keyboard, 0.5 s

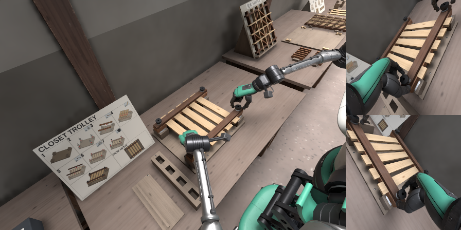R 275 625 606, 0 100 1, -95 0 33, 22, tips 15 21 124, 15 72 126, 6 44 69, -9 40 60, -21 39 54. L 27 625 374, 1 100 -1, 18 -1 -98, 23, tips 15 -21 125, 15 -73 125, 7 -43 72, -10 -40 63, -22 -40 56. Base. Camera 758, -7 73 68, 99 10 0

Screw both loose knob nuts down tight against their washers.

R> r1 q49 l1 x1 middle 0 -1 4 ring 0 0 5 little 1 -1 2 L> q49 j1 x1 ring 0 0 2 little 0 0 2
